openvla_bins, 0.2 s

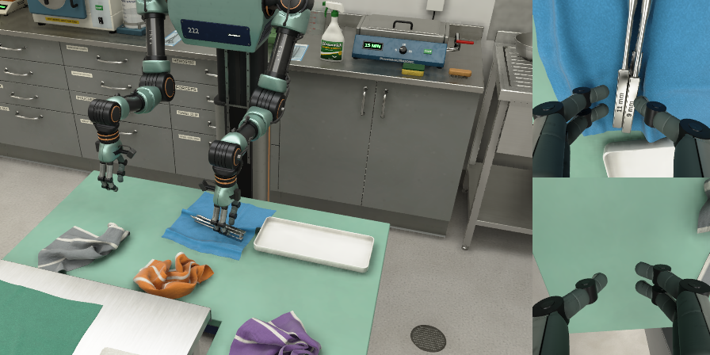R -455 14 1706, -1 84 54, -31 51 -80, 31, tips 0 -24 145, 12 24 147, -12 24 146. L -111 136 1608, -1 84 54, 46 -48 75, 27, tips 0 23 144, 12 -21 145, -12 -22 145. Base. Camera 1884, 1 -84 -55

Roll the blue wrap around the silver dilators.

128 128 128 128 128 128 64 128 128 128 128 128 128 128 128 128 128 127 129 129 129 129 76 128 133 129 128 124 129 128 124 129 128 128 128
